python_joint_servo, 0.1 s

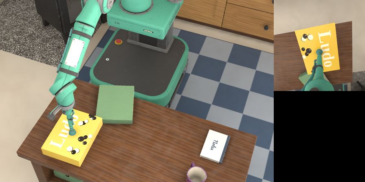R joints 1 58 19 49 -18 64 -18, 767 -16 100, 1 0 -100, 0 -100 0, 0. Torso joints 341. Camera 1569 622 1582, -59 -24 -77, -38 93 0
arm.servo_j([0.021, 1.006, 0.328, 0.847, -0.307, 1.119, -0.321])
arm.gripper.move(0.000)
torso.move(0.341)

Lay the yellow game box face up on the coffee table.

arm.servo_j([-0.051, 0.939, 0.366, 0.907, -0.292, 1.087, -0.242])
